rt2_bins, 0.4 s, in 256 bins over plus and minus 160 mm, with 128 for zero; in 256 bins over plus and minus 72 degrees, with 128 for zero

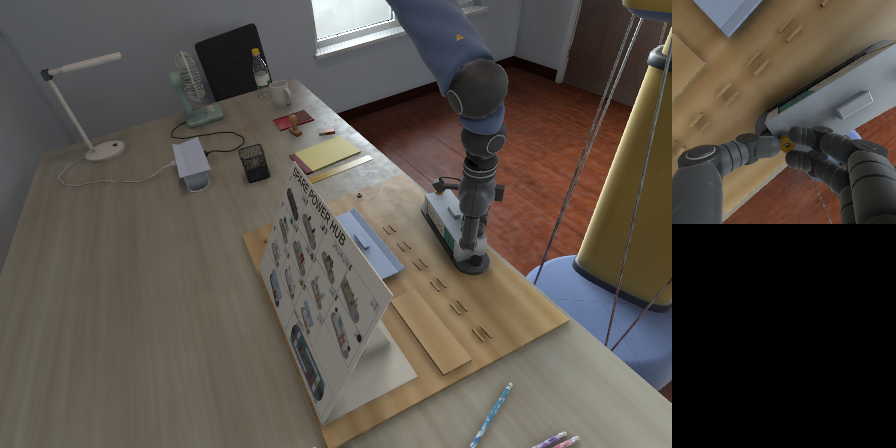R 622 -172 80, -5 -3 -100, -88 -47 5, 6, tips 0 -15 158, 15 14 159, -15 13 159. Camera 1191 188 707, -41 -64 -65, -77 62 -13

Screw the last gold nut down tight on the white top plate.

0 128 127 128 128 128 49 255 128 128 128 128 128 128 128 128 128
